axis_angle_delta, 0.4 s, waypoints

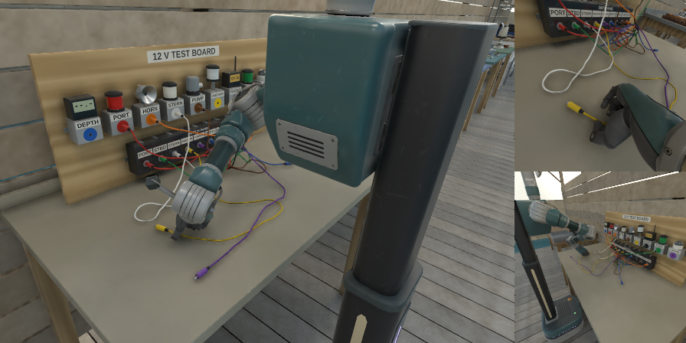R 392 78 10, 36 17 -92, 43 -90 0, 15, tips 17 25 107, 17 68 108, 6 43 73, -10 40 66, -22 40 57. Base. Camera -192 498 557, 56 -69 -46, -76 -65 5

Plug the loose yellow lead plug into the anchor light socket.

position: 1.0 1.3 2.9; rotation: 0.34 -0.46 0.82 5.6; gripper: 1.5; thumb: 0.0 0.1 0.0; index: 0.0 0.0 0.0; middle: 0.0 0.0 0.1; ring: 0.0 0.0 0.0; little: 0.0 0.0 0.2
base: 0.0 0.0 0.0
